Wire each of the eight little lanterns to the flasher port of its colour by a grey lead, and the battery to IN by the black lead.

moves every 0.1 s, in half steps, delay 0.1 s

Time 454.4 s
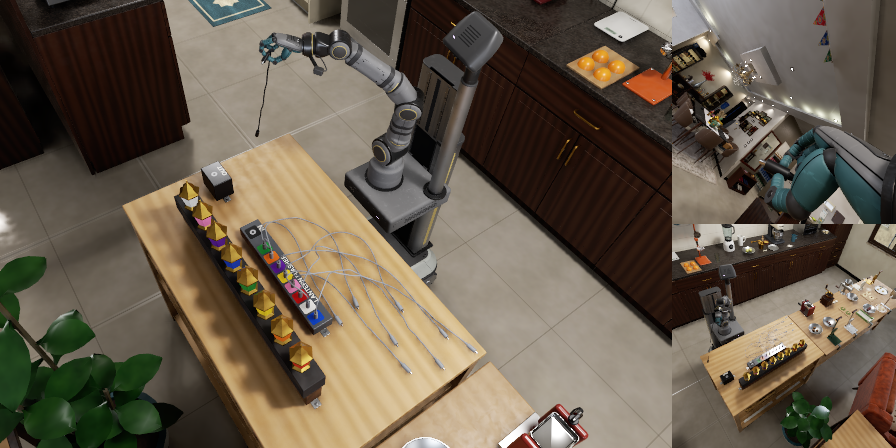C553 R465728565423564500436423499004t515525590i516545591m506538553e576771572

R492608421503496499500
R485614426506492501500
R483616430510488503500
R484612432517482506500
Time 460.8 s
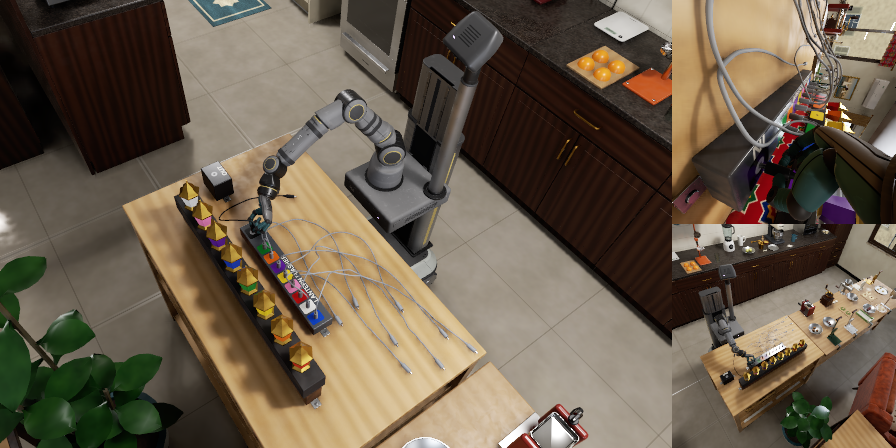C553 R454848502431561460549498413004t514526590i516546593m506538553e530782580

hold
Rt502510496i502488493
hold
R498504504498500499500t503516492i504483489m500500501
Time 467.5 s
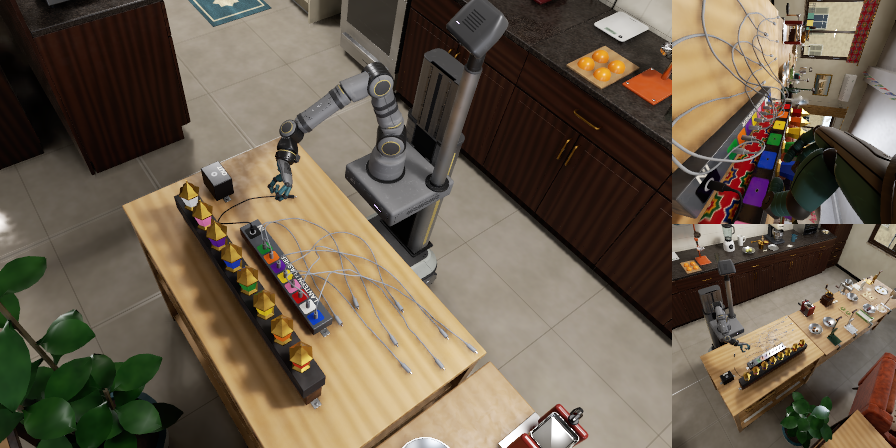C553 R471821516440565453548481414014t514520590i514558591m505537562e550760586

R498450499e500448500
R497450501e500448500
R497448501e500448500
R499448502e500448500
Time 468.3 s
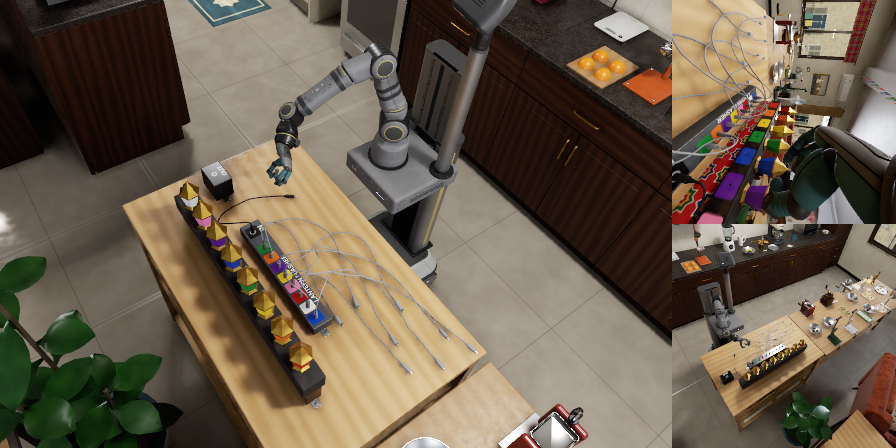C553 R471804516440565453548481414014t514520590i514558591m505537562e550743586

R498456499e496448500
R498468499e493458501
hold
R499494502
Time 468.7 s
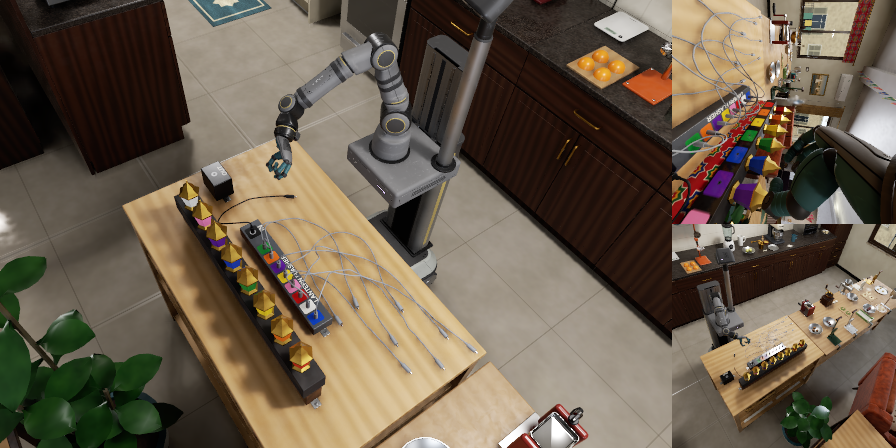C553 R471797516440565453548481414014t514520590i514558591m505537562e549734586

hold
hold
hold
hold
B499505500
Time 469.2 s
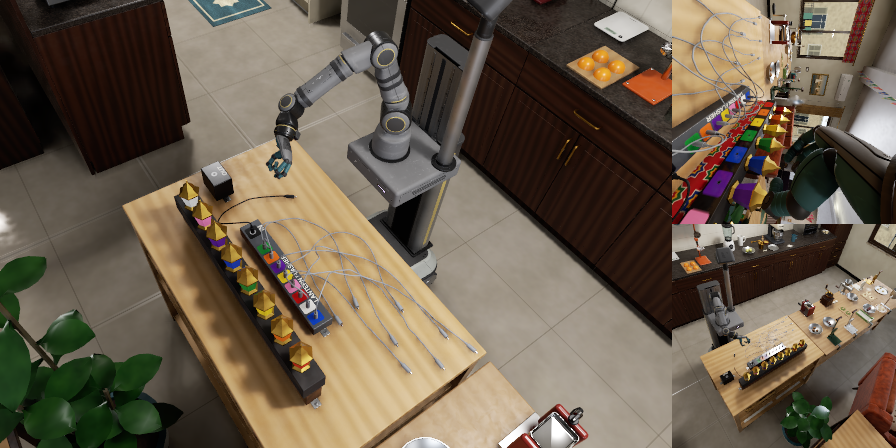C553 R471797516440565453548481414014t514520590i514558591m505537562e549733586

B498517500
B496533501
B495547502
B494556502
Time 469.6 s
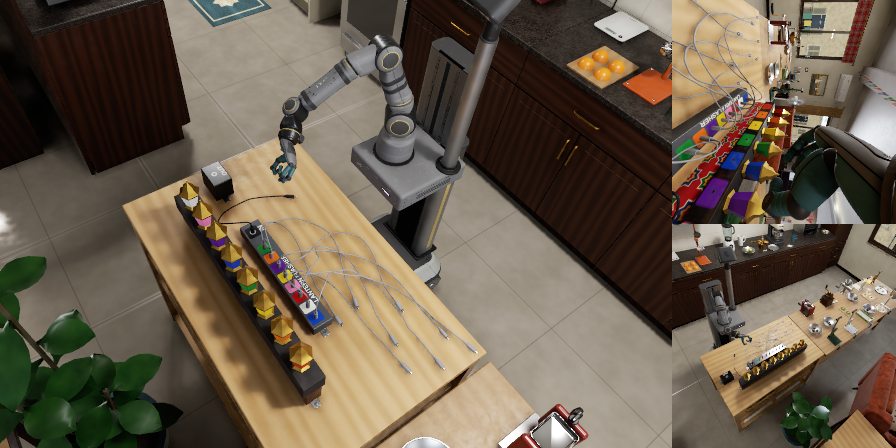C553 R476797510441565453548481414014t514520590i514558591m505537562e553733582

B494558502
B494553501
B495542501
B496526501
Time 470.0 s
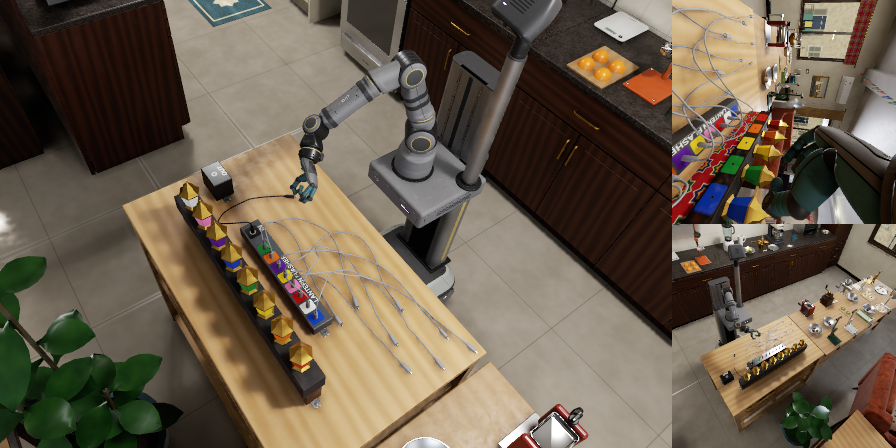C553 R492797492441565453548482414014t514520590i514558591m505537562e568733565

hold
hold
hold
hold
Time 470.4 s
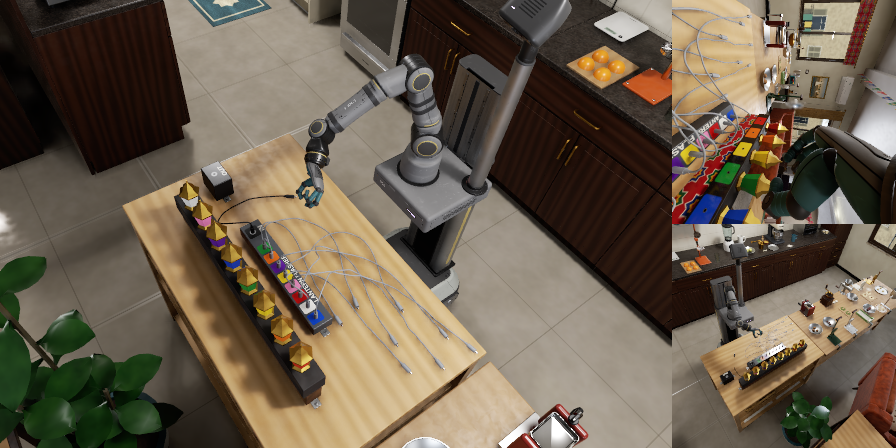C553 R495796489441565453548481414014t514520590i514558591m505537562e572733560

hold
hold
hold
R512504493500502496500
R529508483499506488500
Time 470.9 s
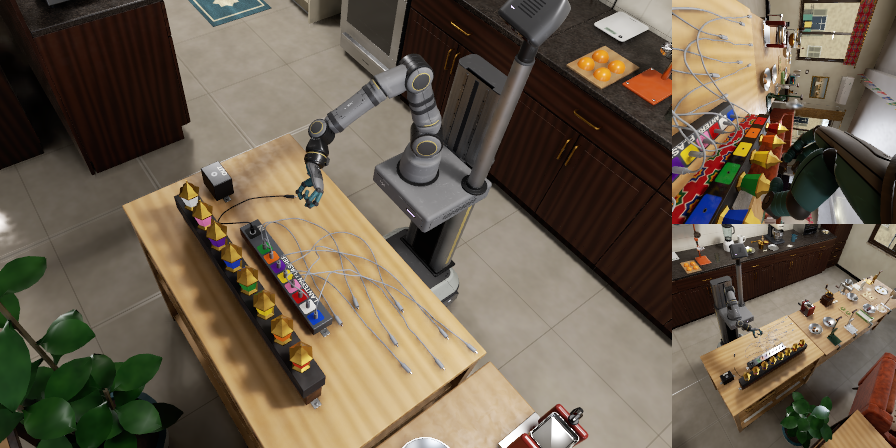C553 R495797489441565453548481414014t514520590i514558591m505537562e572733560

R553514466499510479500
R571520455500514473500
R589526446501518467500
R599528439501520462500
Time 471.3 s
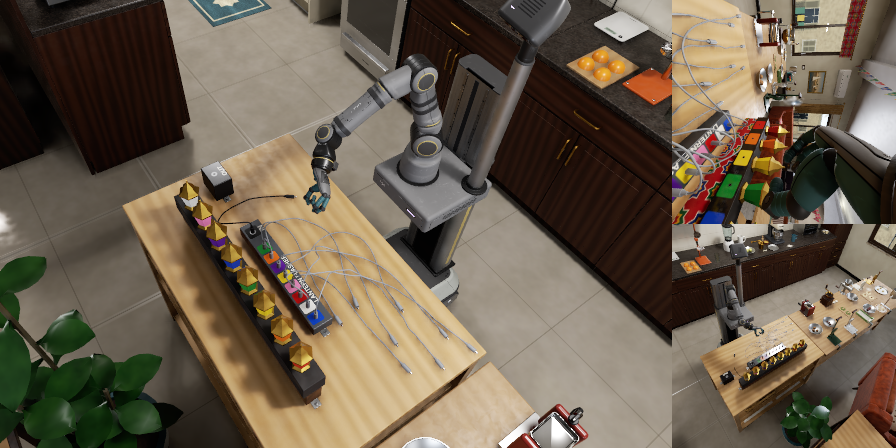C553 R502799485445570455542477412014t514520590i514558591m505537562e576732559

R605530436500522460500
R605530436499522457500
R605530436499522457500
R604530438500522460500
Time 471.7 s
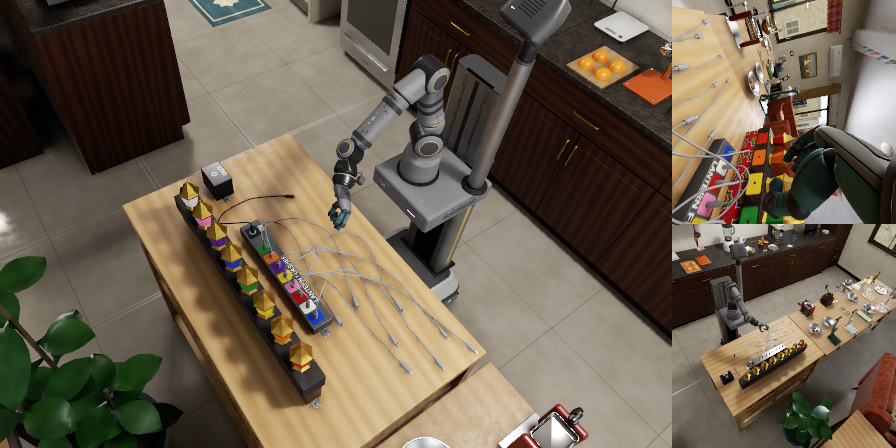C553 R520804474457581461525469408014t514520590i514558591m505537562e583731556

R603530435500522460500
R603530435500522460500
R603532435498522459500
R602530437498520459500
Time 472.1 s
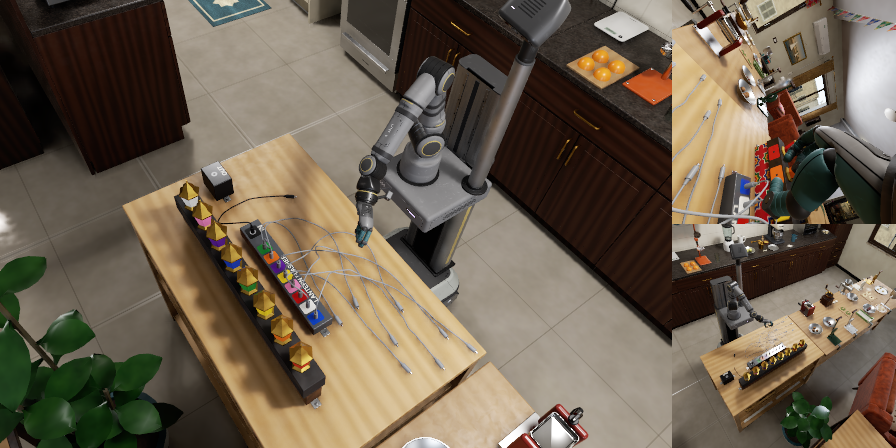C553 R536809465470589465507466406014t514520590i514558591m505537562e586730555

R602530437498520459500
R602530437498520459500
R604532438500522460500
R604534438500522460500
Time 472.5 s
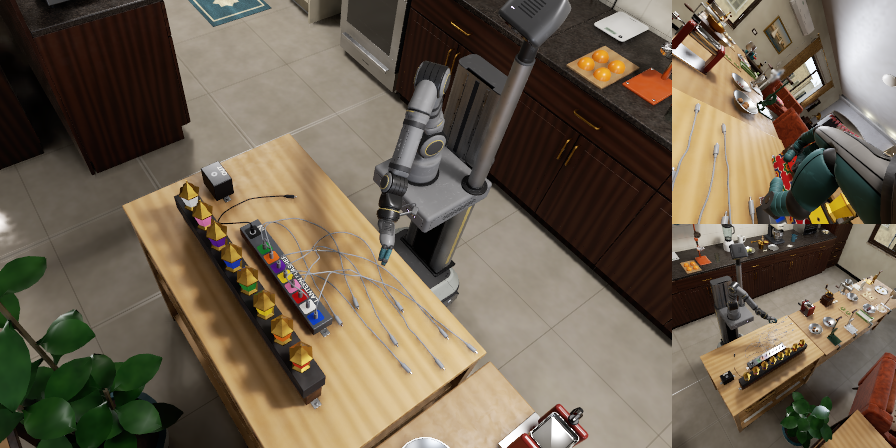C553 R554814454488594467487466407014t514520590i514558591m505537562e583731551

R604532438499524457500
R604534438499522457500
R604532438498522459500
R605532436498522459500
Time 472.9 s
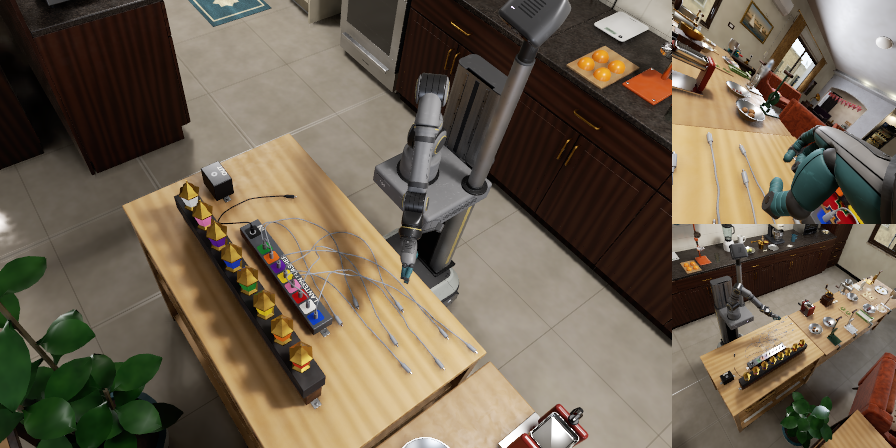C553 R575821442509594467465472410014t514520590i514558591m505537562e583734541

R605532436498522459500
R604534438498522459500
R602534439500522460500
R601536440500522460500
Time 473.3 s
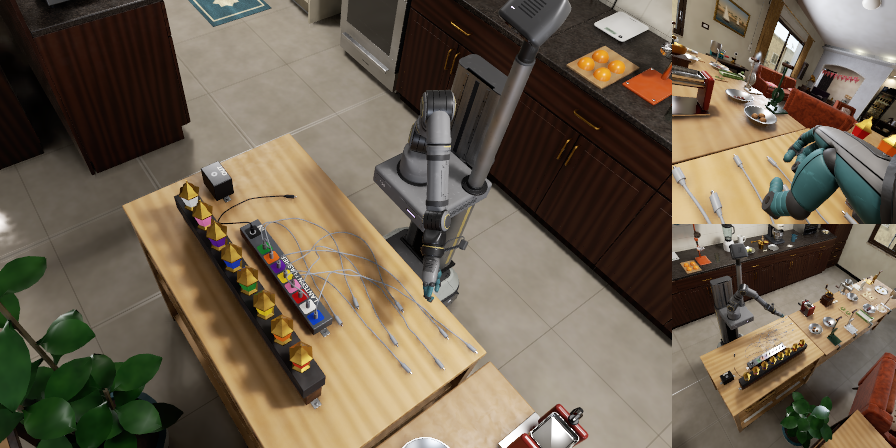C553 R593827431527590464449482416014t514520590i514558591m505537562e587738529

R594546444500522460500
R585558450498520463500
R567574459498518468500
R550584467498516472500
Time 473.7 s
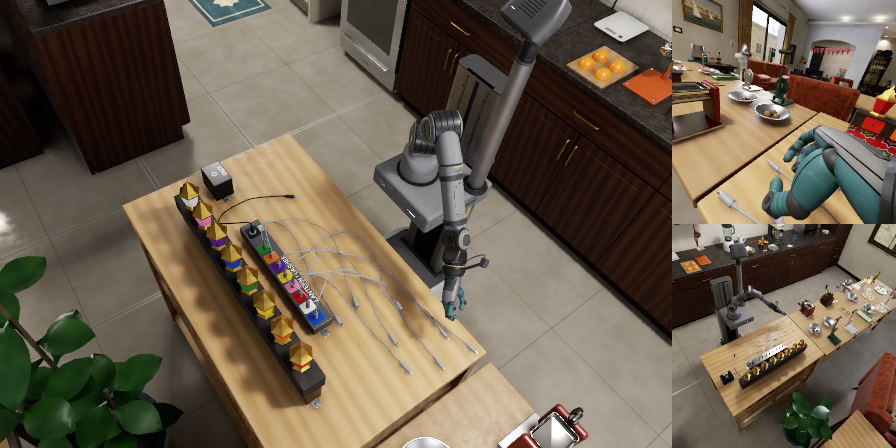C553 R610834421541582460436495423014t514520590i514558591m505537562e591746518

R532588476498512477500
R520586483498510481500
R512572490498506486500
R507554495500504491500
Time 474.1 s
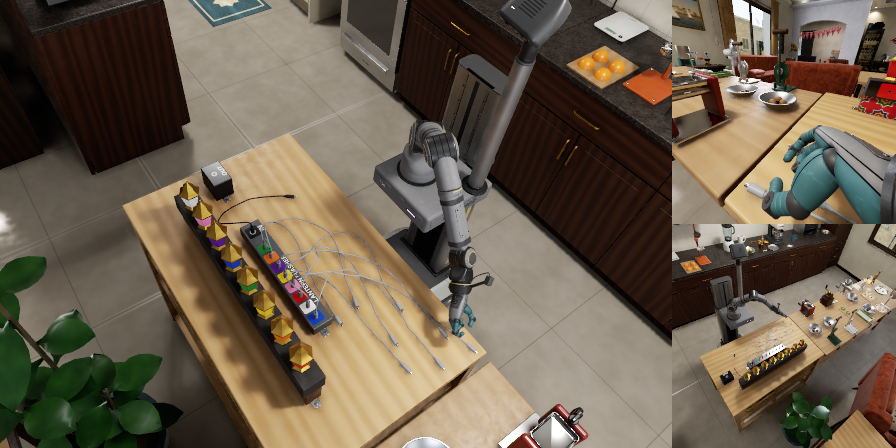C553 R617847416549576457430504428014t514520590i514558591m505537562e589758508

R504530497
R500514500
hold
hold
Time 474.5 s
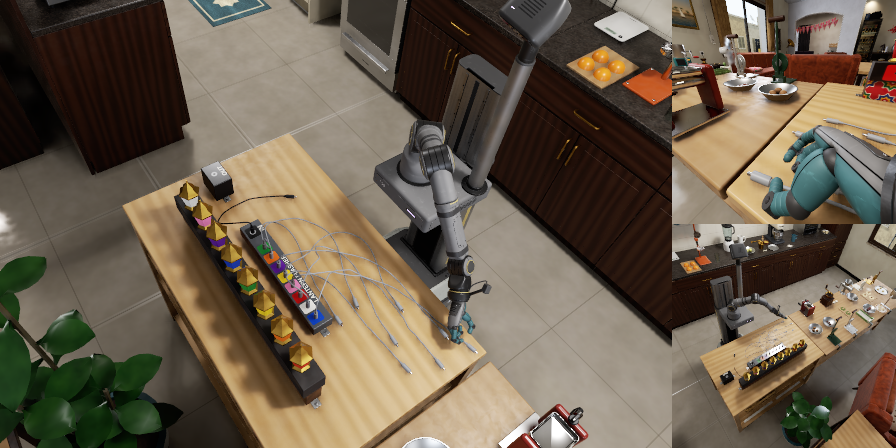C553 R619856415551573455429507430014t514520590i514558591m505537562e588764504

hold
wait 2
R497496501
hold
hold
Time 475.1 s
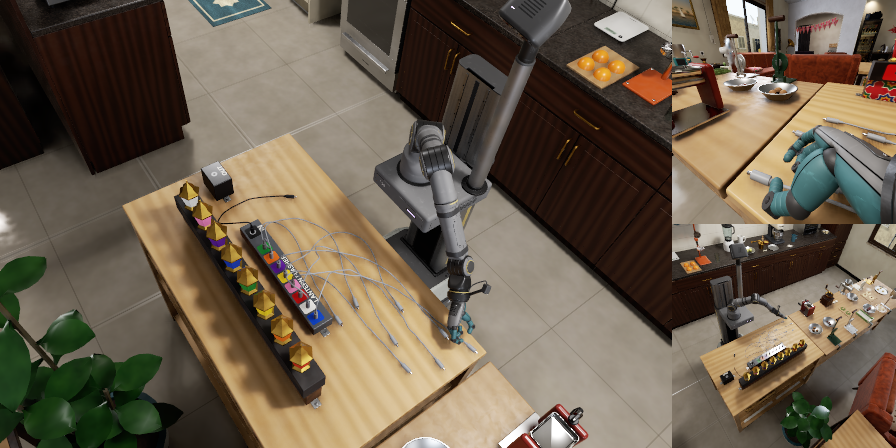C553 R619856415551573455429507430014t514520590i514558591m505537562e588764504

hold
R504508495
R512518488498502499500
R521530479t500503499i500497499m500500499
R525536477t499500500i500499500m501500500
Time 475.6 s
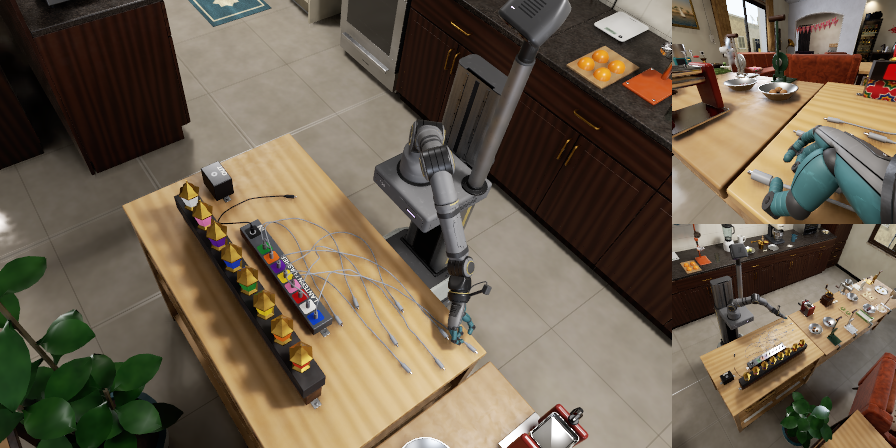C553 R619856414551573455429507430014t514520590i514558591m505537562e589766503

R518536482t500501500m500500501
R512530490m500500501
R502518496
hold
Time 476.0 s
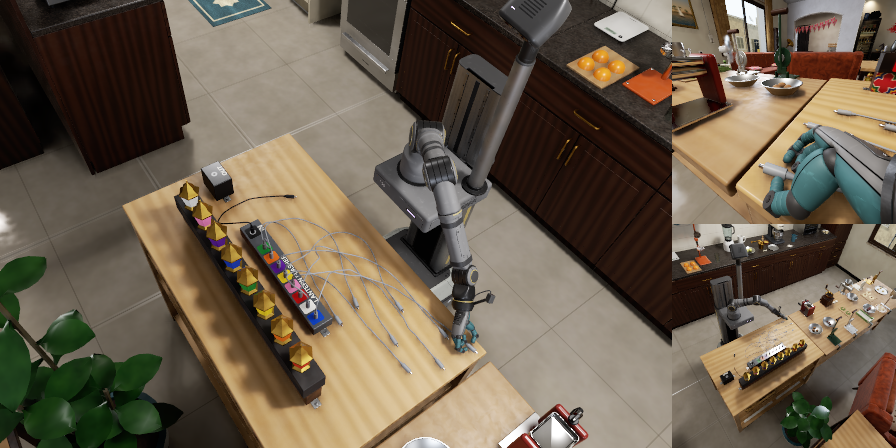C553 R623863411551573454428507431012t514522590i514557591m505537563e591772500

hold
hold
Rt500502501i500498501
Rt500505501i500496501
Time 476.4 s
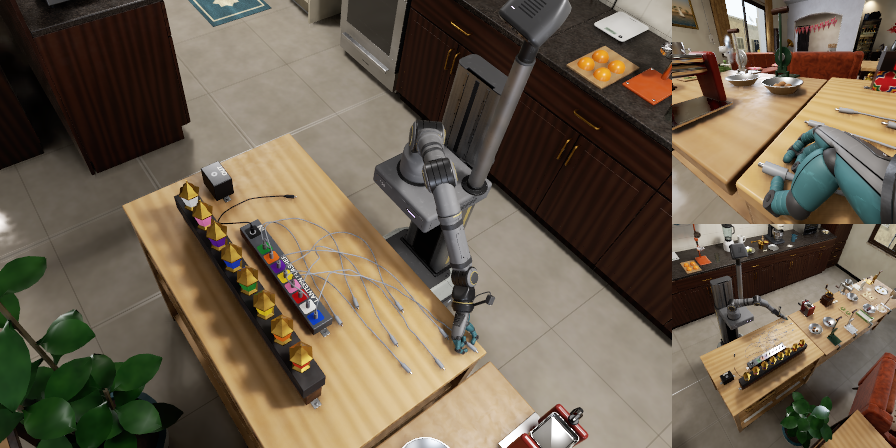C553 R623864410551573454428507431012t514522590i514556591m505537563e591773500

Rt500505500
R501502503501500498500i500495500
Rt500497500i501495500
Ri501495500
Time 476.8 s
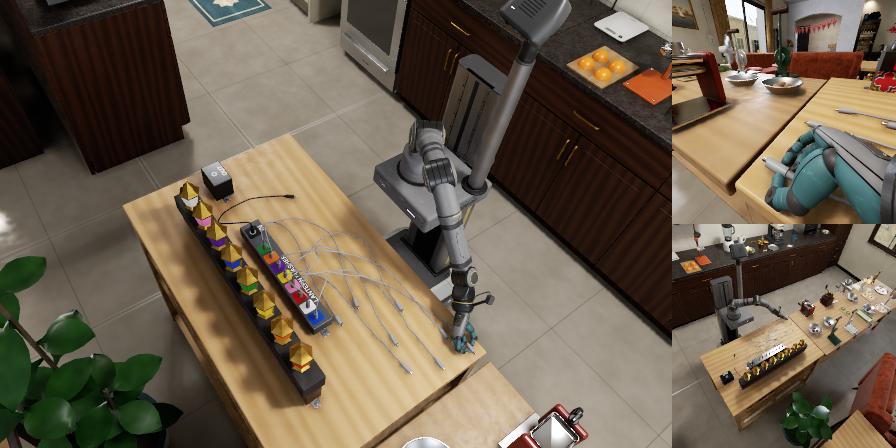C553 R623864410551573454428507431006t514526591i515553592m505537563e591773500

Rt500497500i501495500
Ri500495500
Ri500495500
Rt500502499i500499499
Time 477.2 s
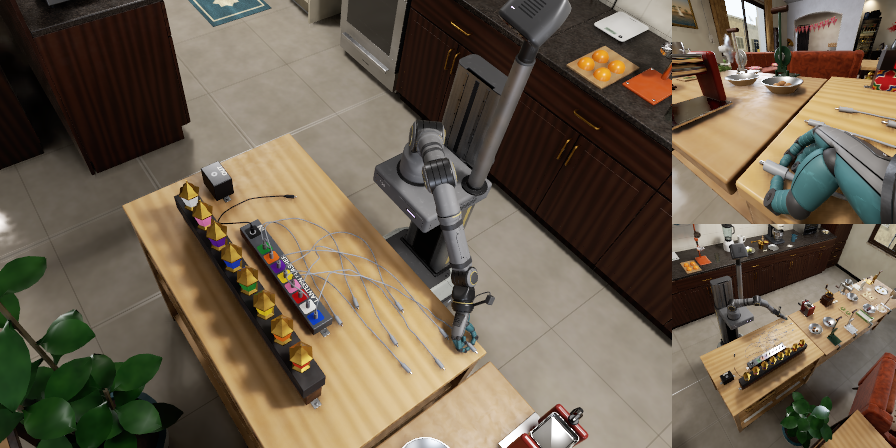C553 R623864410551573454428507431007t514523591i516547592m505537563e591773500

Rt501506498i501497498m500500498
Rt501509497i501495496m500500497
Rt501506498i501496498
Rt500505498m500500497
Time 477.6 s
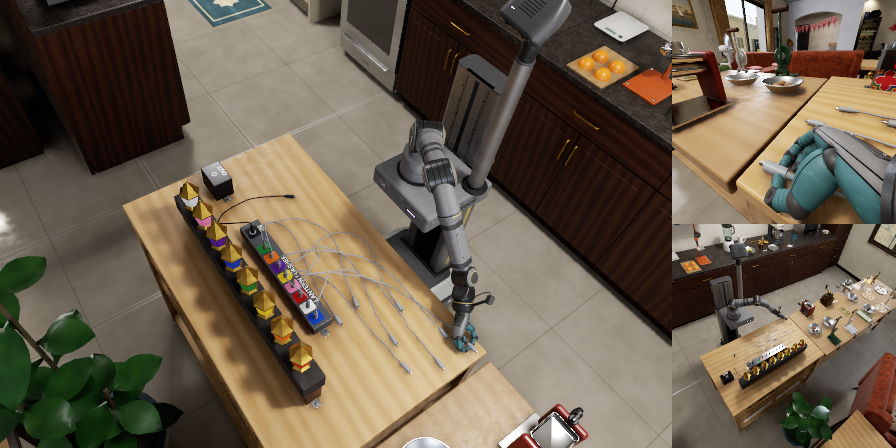C553 R623864410551573454428507431004t515525590i516546591m505537561e591773500

Ri501495497
Rm500500497
R498498499
Rt500504498m500500497
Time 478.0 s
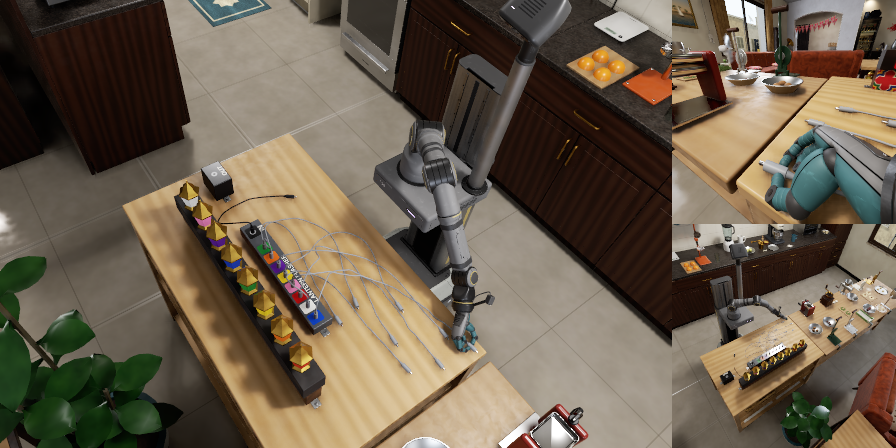C553 R623864411551573454428507431004t515525590i516546591m505537559e591773500

Ri500495498
R497496501m500500498
R497486501i501495498m500500498
R494472504500502500500
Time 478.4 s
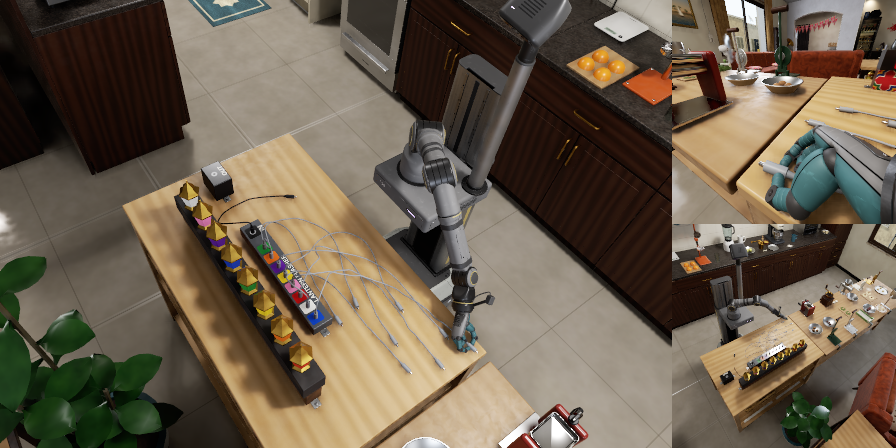C553 R623864410551573454428507431003t515526590i515546592m505537555e591773500

R484448510499506502500
R471428519501510503500
R455408527500516504500
R444396533500518504500t500504498i501494497
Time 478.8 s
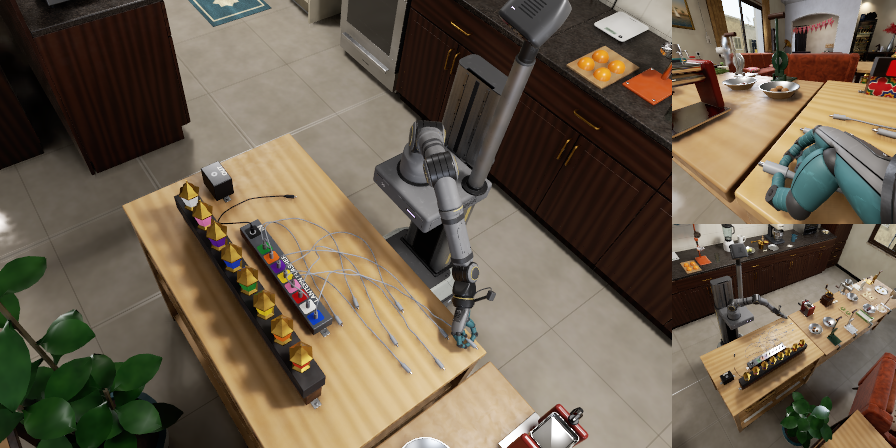C553 R621857412550573453426507433003t515526590i516547592m505537554e591767502

R437388538500520504500t500505498i501493497m500501499
R431386540502522505500t500506498i501492496
R424392545501524507500t501507497i502492495
R416402548501526507500t501508496i502491494
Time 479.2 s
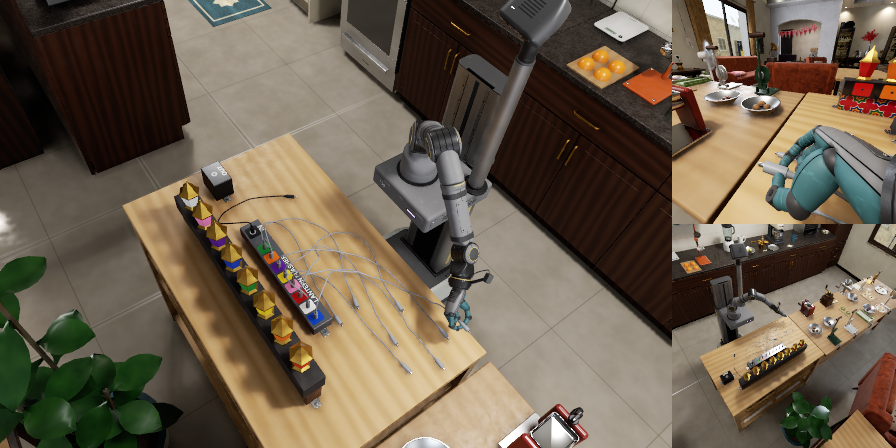C553 R612840417542574448419505441004t514526590i515546592m505538553e591752513

R406418556501528507500t501509496i502490494
R396434558503530508500
R389452563502532510500
R383470565502532510500t502509496
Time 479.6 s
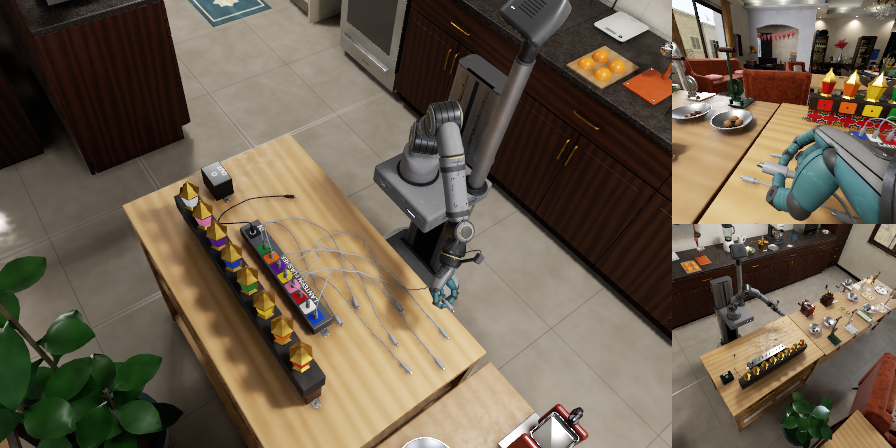C553 R597825425531576442411502454003t514526590i517546592m505538553e591741525

R381484569500532509500
R380492568501532507500
R381496569500532509500
R382498567500532509500t502506497i501493496
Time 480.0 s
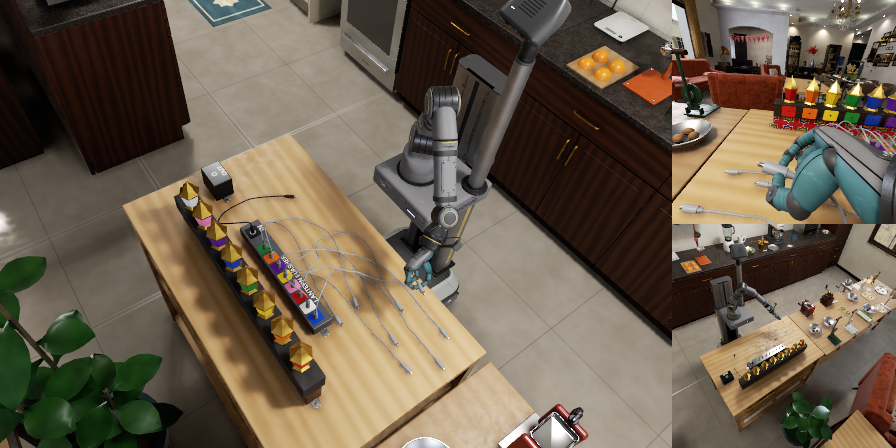C553 R577821436516577438404497472003t514526590i516546592m505538553e589736534

R381500569500532509500t501505498i500494497
R381500566501532507500t501504498i500495497
R381498566503532508500
R382498567503532508500
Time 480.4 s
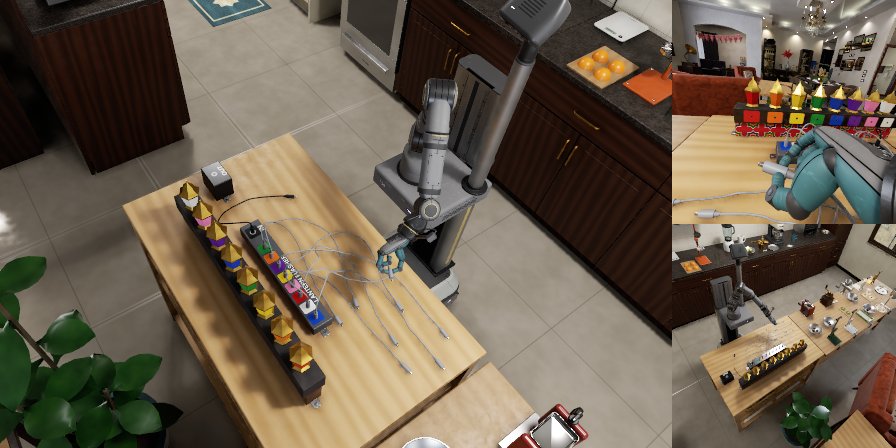C553 R556821448500578437401492490004t515526590i515546592m505538553e588734539

R382498567502532510500
R382500567500532509500
R381500566500532509500
R381498566500532509500
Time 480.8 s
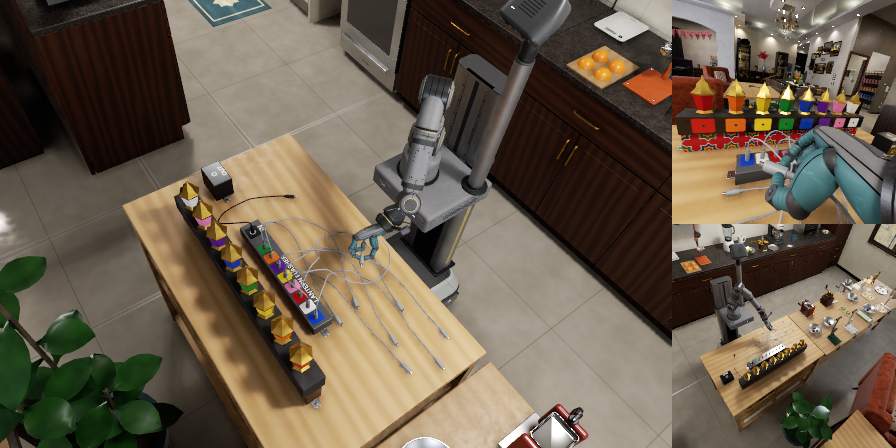C553 R536820459485578439401487508004t515526590i515546592m505538553e585734541

R381498566500532509500
R382498567500532509500
R382500567500532509500
R382498567500532509500
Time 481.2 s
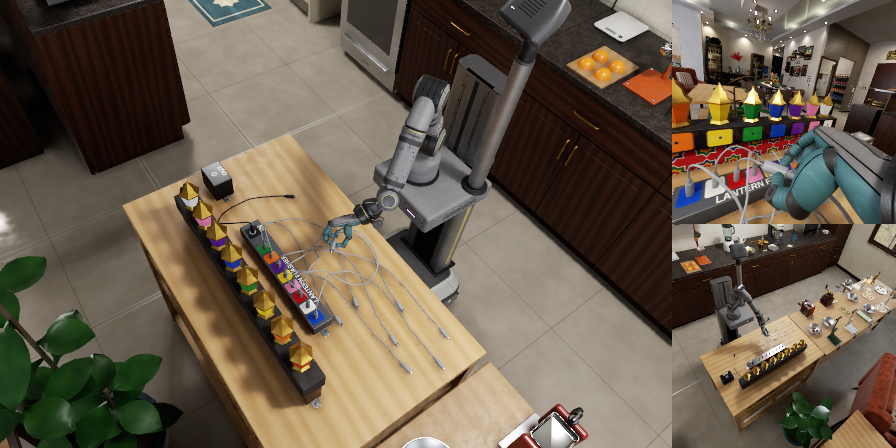C553 R516820470470577443405483526004t515526590i515546592m505538553e581735540

R381500564501532507500
R381498564501532507500
R381500564501532507500
R382498567500532509500
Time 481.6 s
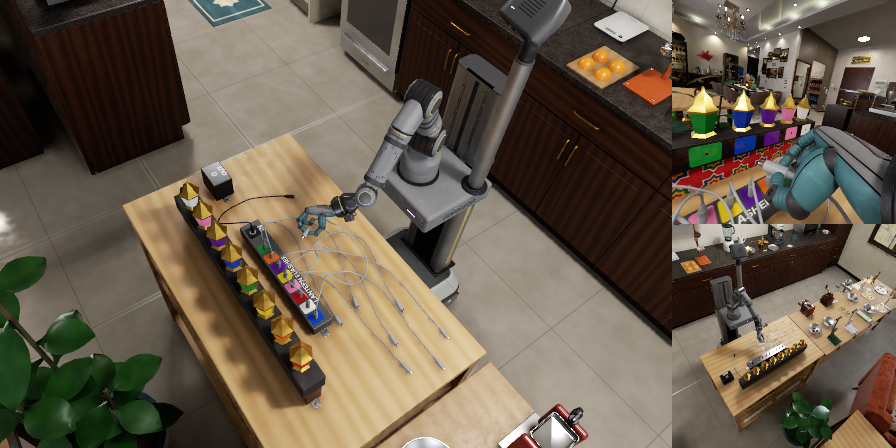C553 R498820480458575449411479541004t515526590i515546592m505538553e576737537

R383500565500532509500
R381498564502532510500
R381498564502532510500
R381498564500530509500t500505498i501493496
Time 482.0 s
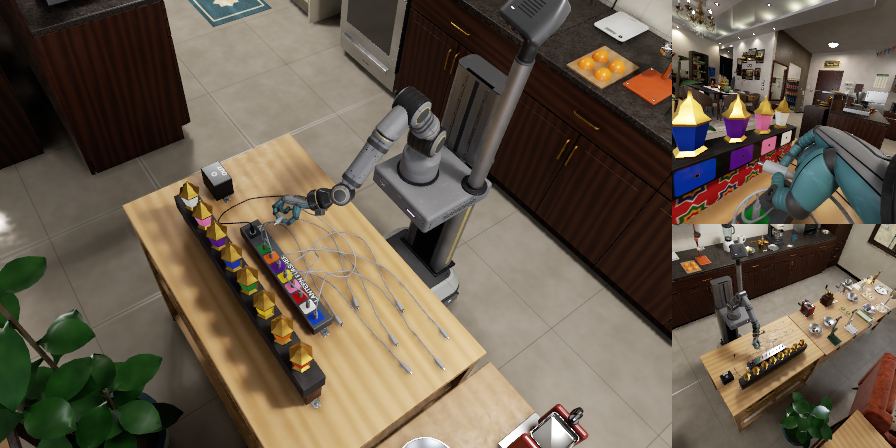C553 R475820492445573460423474558004t515526590i515546592m505538553e568742533

R381500564500530509500t500506498
R385504562500530509500t501507497i502491495
R392520552501528507500t501508497i502491494
R404538537501522507500t501509496i502490493
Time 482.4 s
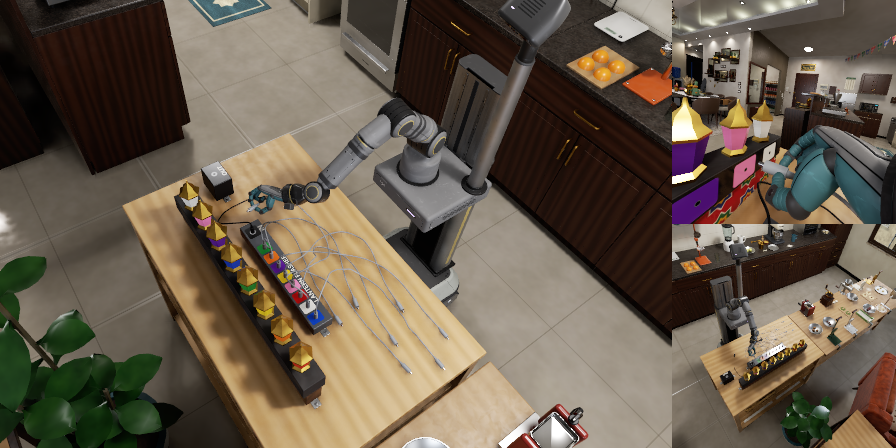C553 R455820503435570471436470571004t515526590i516546592m505538553e558750530

R425556517500514504500
R446568500
R462570490499504502500
R473568487
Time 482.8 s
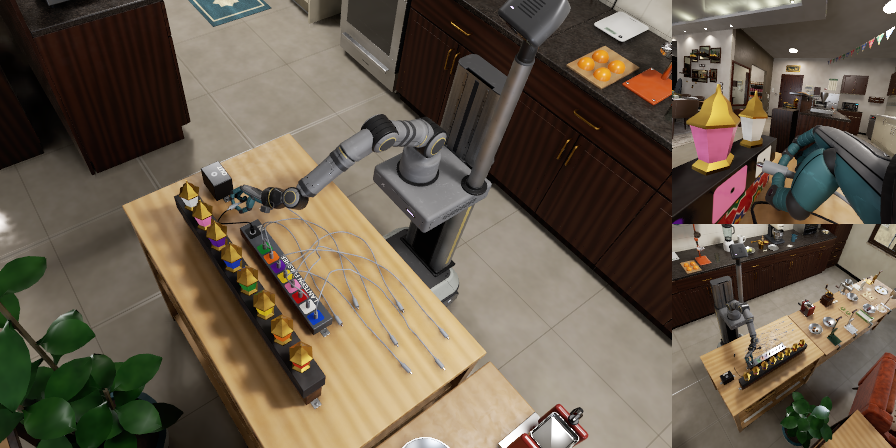C553 R440828508431569478445468577003t515526590i517546592m505538553e548763527

R479558488t501506498i500493496
R484546488t501504499i500495497
R490532493i500495497
R493520496t500505498i500494497
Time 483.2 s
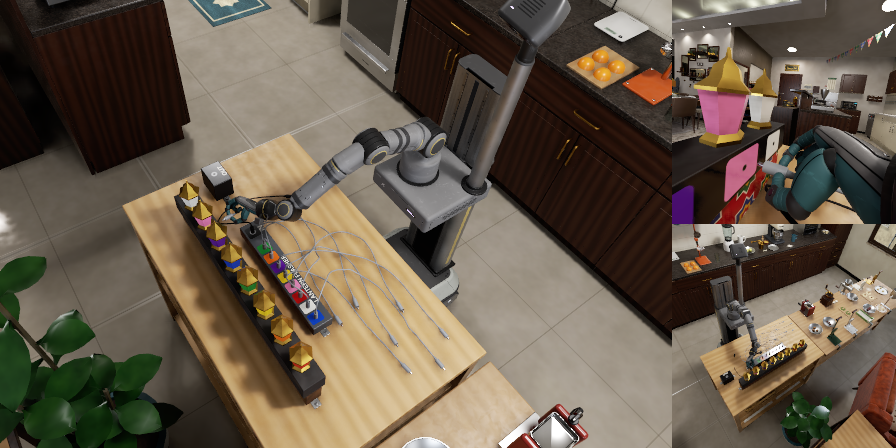C553 R436839506430568479446468578004t515526590i516546592m505538553e543773525

hold
hold
hold
hold
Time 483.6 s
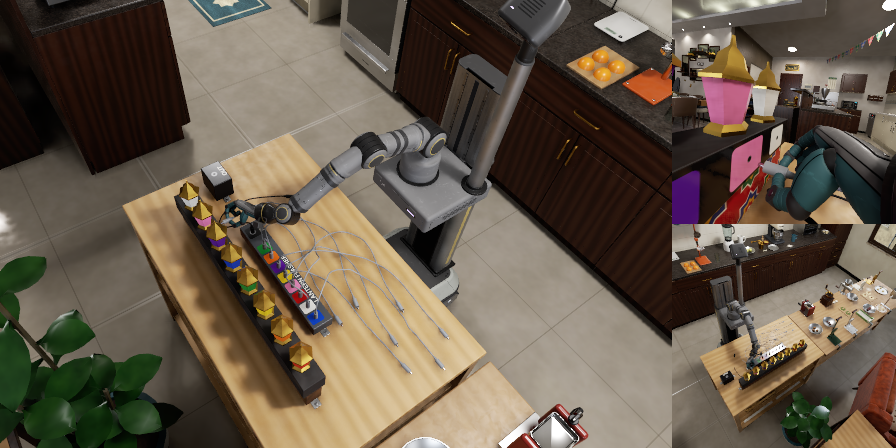C553 R435841505430568479446468578004t514526591i515546592m505538553e542776525

hold
hold
R502500501
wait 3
R495498497499500502500
R492496494498500504500
R488496492496502505500
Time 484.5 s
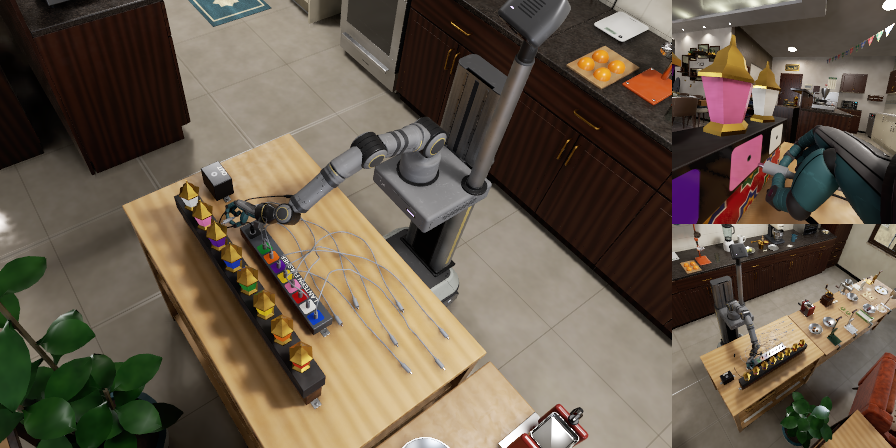C553 R435841505430568479446468578004t514526591i515546592m505538553e543776525

R489496490496502505500
R488496492
R490498493
R491498496
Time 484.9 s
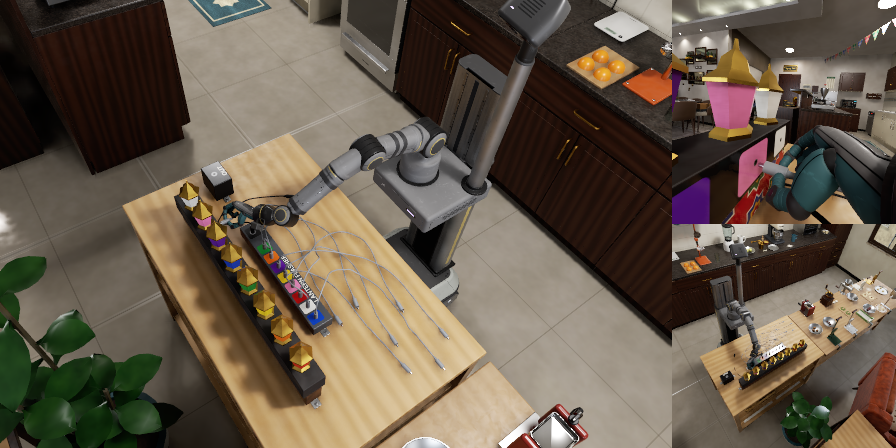C553 R433841503428566478447469579004t514526591i515546592m505538553e542778524

R494496495
R495496496
hold
Rt502506498i502492496
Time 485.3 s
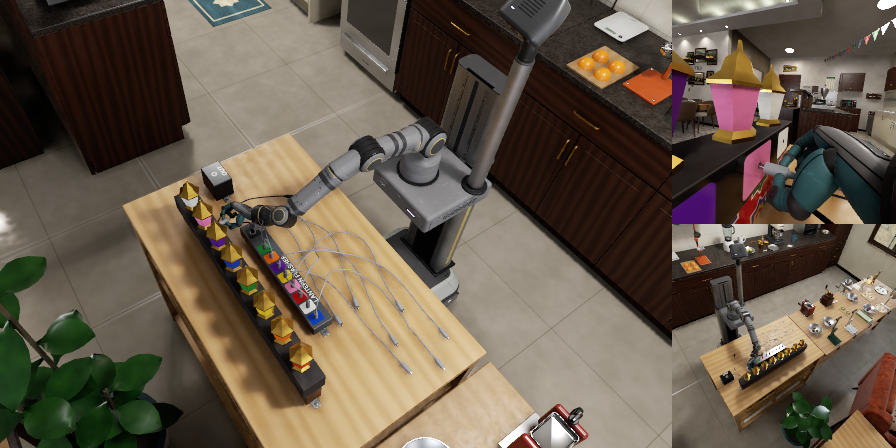C553 R432840503428566478447468579004t514526590i515546592m505538553e541780525

Rt502507497
Rt502508497i502491495
Rt502509496i501490494
Rt502510496i500489494
